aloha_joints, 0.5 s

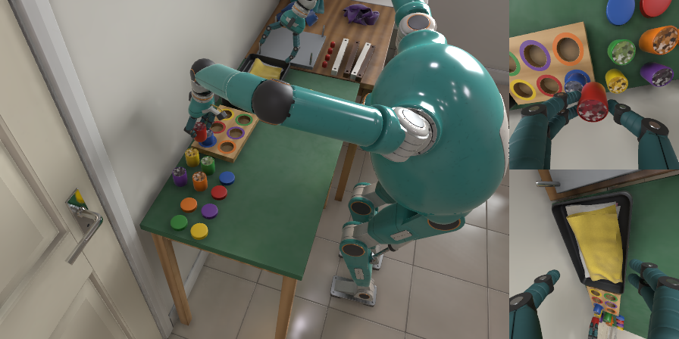R joints 110 98 -85 118 97 -49 -131, 533 -271 137, 40 32 -86, -92 14 -38, 100, tips 0 -59 146, 12 58 147, -12 57 147. L joints 136 57 -118 81 -64 58 115, 638 186 114, 19 -6 -98, 28 96 0, 34, tips 0 25 145, 12 -26 146, -12 -25 146. Torso joints 388. Base. Camera 181 1010 1009, 21 -62 -76, -94 -33 1
[2.371, 0.993, -2.065, 1.407, -1.121, 1.017, 2.010, 0.27, 0.000, 0.025, 0.145, 0.012, -0.026, 0.146, -0.012, -0.025, 0.146, 1.913, 1.712, -1.478, 2.056, 1.699, -0.856, -2.289, 0.79, 0.000, -0.059, 0.146, 0.012, 0.058, 0.147, -0.012, 0.057, 0.147, 0.388, 0.000, 0.000, 0.000]

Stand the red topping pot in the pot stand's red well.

[2.370, 0.859, -2.010, 1.378, -1.115, 1.020, 2.029, 0.15, 0.000, 0.010, 0.140, 0.012, -0.013, 0.143, -0.012, -0.013, 0.143, 1.913, 1.712, -1.478, 2.056, 1.699, -0.855, -2.289, 0.79, 0.000, -0.059, 0.146, 0.012, 0.058, 0.147, -0.012, 0.058, 0.147, 0.388, 0.000, 0.000, 0.000]
